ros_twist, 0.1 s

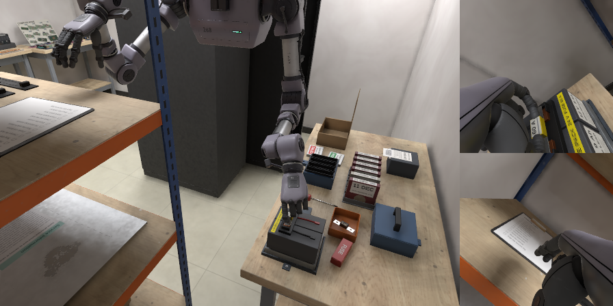R 536 -223 543, 26 -1 -97, 97 5 26, 96, tips 15 -12 123, 26 105 124, 5 106 125, -16 106 122, -40 102 103. L 464 397 121, 9 24 -97, -98 -14 -12, 11, tips 15 -27 108, 22 -63 109, 5 -45 63, -12 -42 56, -28 -40 51. Base. Camera 1144 476 755, -79 -33 -52, -39 92 0

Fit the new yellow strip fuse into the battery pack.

right_twist: {linear: {x: 0.000, y: 0.000, z: 0.000}, angular: {x: 0.00, y: 0.00, z: 0.00}}
right_gripper: {position: 0.096}
right_thumb: {thumb_x: 0.000, thumb_y: 0.000, thumb_z: 0.000}
right_index: {index_x: 0.000, index_y: 0.000, index_z: 0.000}
right_middle: {middle_x: 0.000, middle_y: 0.000, middle_z: 0.000}
right_ring: {ring_x: 0.000, ring_y: 0.000, ring_z: 0.000}
right_little: {little_x: 0.000, little_y: 0.000, little_z: 0.000}
left_twist: {linear: {x: -0.004, y: -0.001, z: -0.010}, angular: {x: -0.01, y: 0.18, z: 0.00}}
left_gripper: {position: 0.000}
left_thumb: {thumb_x: 0.000, thumb_y: 0.000, thumb_z: 0.000}
left_index: {index_x: 0.000, index_y: 0.000, index_z: 0.000}
left_middle: {middle_x: 0.000, middle_y: 0.000, middle_z: 0.000}
left_ring: {ring_x: 0.000, ring_y: 0.000, ring_z: 0.000}
left_little: {little_x: 0.000, little_y: 0.000, little_z: 0.000}
cmd_vel: {linear: {x: 0.000, y: 0.000}, angular: {z: 0.00}}
